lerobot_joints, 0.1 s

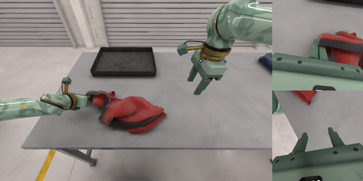R joints 118 50 -96 113 139 -113 10, 464 -220 990, 0 -1 -100, 100 1 0, 60. L joints 91 65 -110 124 35 -56 94, 535 256 827, 70 -15 -69, -21 -98 0, 2. Torso joints 246. Base. Head 0 49. Camera 184 0 1278, 66 0 -75, 0 -100 0
{"right_j1.pos": 118.1, "right_j2.pos": 50.0, "right_j3.pos": -96.1, "right_j4.pos": 113.3, "right_j5.pos": 138.9, "right_j6.pos": -112.6, "right_j7.pos": 9.5, "right_grip.pos": 54, "left_j1.pos": 91.2, "left_j2.pos": 64.9, "left_j3.pos": -109.6, "left_j4.pos": 123.9, "left_j5.pos": 34.6, "left_j6.pos": -56.4, "left_j7.pos": 94.1, "left_grip.pos": 2, "t1.pos": 246.3, "forward.pos": 0.0, "left.pos": 0.0, "turn_left.pos": 0.0, "pan.pos": -0.1, "tilt.pos": 48.7}

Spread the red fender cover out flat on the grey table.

{"right_j1.pos": 118.1, "right_j2.pos": 50.0, "right_j3.pos": -96.1, "right_j4.pos": 113.4, "right_j5.pos": 138.9, "right_j6.pos": -112.6, "right_j7.pos": 9.5, "right_grip.pos": 54, "left_j1.pos": 96.7, "left_j2.pos": 65.4, "left_j3.pos": -110.4, "left_j4.pos": 124.4, "left_j5.pos": 45.3, "left_j6.pos": -56.0, "left_j7.pos": 85.6, "left_grip.pos": 0, "t1.pos": 246.3, "forward.pos": 0.2, "left.pos": 0.0, "turn_left.pos": 0.0, "pan.pos": -0.3, "tilt.pos": 48.7}
